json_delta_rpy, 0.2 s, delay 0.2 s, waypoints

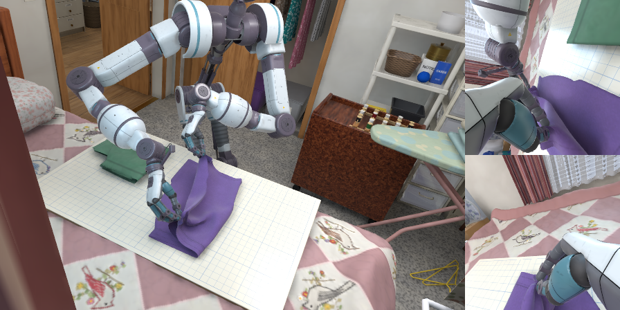R 666 -466 104, 57 51 -64, 59 -80 -11, 0, tips 21 53 151, 29 72 154, 5 68 153. L 406 -256 148, 57 29 -77, -45 89 0, 0, tips 22 -50 152, 29 -69 155, 6 -67 152. Base. Camera 1452 -826 978, -67 47 -57, 48 86 14

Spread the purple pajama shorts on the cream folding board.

{"right": {"position": {"x": -8.1, "y": -5.9, "z": -10.1}, "rotation": {"roll": 0.3, "pitch": -2.7, "yaw": -0.5}, "thumb": {"thumb_x": 3.7, "thumb_y": 21.8, "thumb_z": -9.9}, "index": {"index_x": -0.3, "index_y": -17.6, "index_z": -7.0}, "middle": {"middle_x": 1.3, "middle_y": -5.3, "middle_z": -1.9}}, "left": {"position": {"x": -12.2, "y": -8.5, "z": -16.8}, "rotation": {"roll": 1.1, "pitch": -1.3, "yaw": 0.0}, "thumb": {"thumb_x": 2.8, "thumb_y": -22.9, "thumb_z": -10.0}, "index": {"index_x": -0.2, "index_y": 17.9, "index_z": -7.2}, "middle": {"middle_x": -0.1, "middle_y": 3.6, "middle_z": -1.7}}}
